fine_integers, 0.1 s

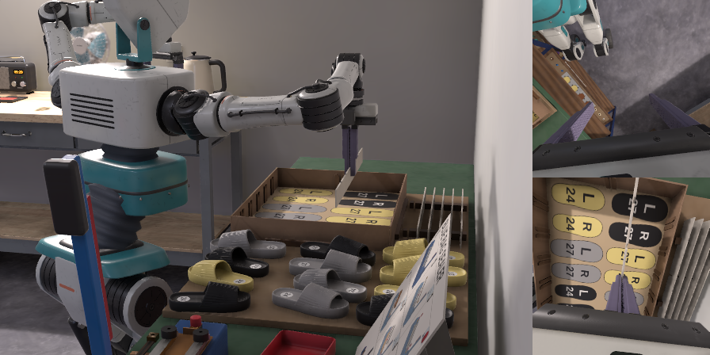R 384 -427 136, -1 -2 -100, 47 -88 2, 2. L 393 272 250, 0 0 -100, 0 100 0, 128. Base. Camera -1180 -1549 626, 72 65 -26, 66 -75 -1
38410,-42702,13623,30279,7471,-172,210,39333,27228,25020,-20,31412,4,12800,0,0,0

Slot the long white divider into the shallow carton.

36137,-38604,12524,30452,7525,-432,41,39324,27218,25026,-20,31402,2,12800,-12,4,0
